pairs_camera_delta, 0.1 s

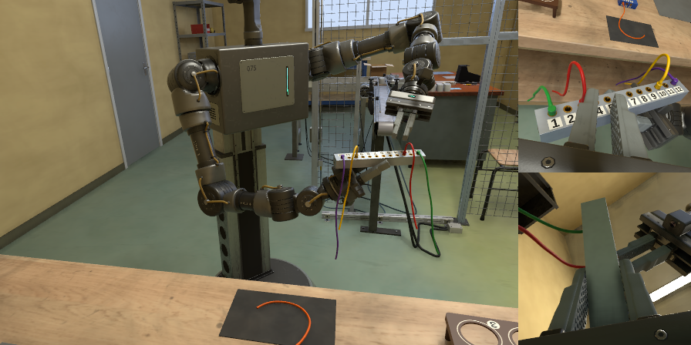R 306 -29 894, 81 -50 -31, -5 -58 81, 30. L 349 -96 882, -41 80 -44, -89 -25 39, 14. Camera 494, -5 -93 -36

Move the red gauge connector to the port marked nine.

R: position x=-1 y=-1 z=+0 rotation rx=-0.1 ry=+0.1 rz=-0.1 grip=-30 | L: position x=+21 y=+0 z=+0 rotation rx=+0.5 ry=+6.6 rz=+5.0
